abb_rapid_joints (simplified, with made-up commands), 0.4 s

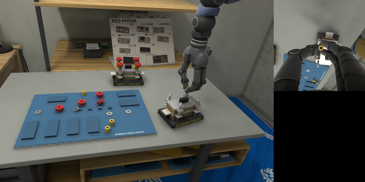R joints 123 54 -129 127 -70 8 -14, 601 -333 119, 0 0 -100, -99 13 -1, 4, tips 0 -13 176, 15 14 178, -15 13 178. Torso joints 635. Base. Camera 170 296 522, 66 -54 -52, -60 -80 7
MoveAbsJ [123.4,54.0,-128.6,127.2,-70.5,8.2,-14.3], v10, fine, tool0;
g_MoveTo 3.5;
Set_thumb [0.0,-12.5,176.1];
Set_index [15.2,13.9,177.9];
Set_middle [-15.2,13.2,177.6];
Set_torso [635.5];
Set_base [0.0,0.0,0.0];

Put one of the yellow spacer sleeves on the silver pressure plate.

MoveAbsJ [122.7,53.9,-129.1,127.1,-69.8,7.2,-14.4], v30, fine, tool0;
g_MoveTo 0.0;
Set_thumb [0.0,-5.1,172.9];
Set_index [15.2,6.8,175.3];
Set_middle [-15.2,6.7,175.8];
